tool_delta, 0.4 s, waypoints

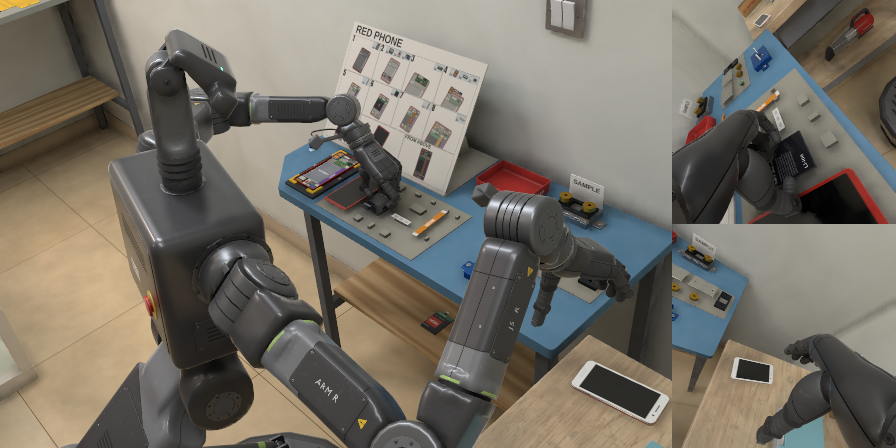R 239 746 756, 0 100 0, 89 0 46, 96, tips 15 -12 123, 21 106 124, 4 106 125, -13 107 122, -28 104 102. L -19 982 1354, 1 100 0, -66 1 75, 31, tips 15 -15 109, 16 -79 110, 6 -44 70, -10 -40 62, -21 -39 57. Base. Camera 993, -7 60 79, 99 12 0

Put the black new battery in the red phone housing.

R500500500500500500500 L500499478501500500485t500496499i501504499m500500495r500500496l500500497 B500500500
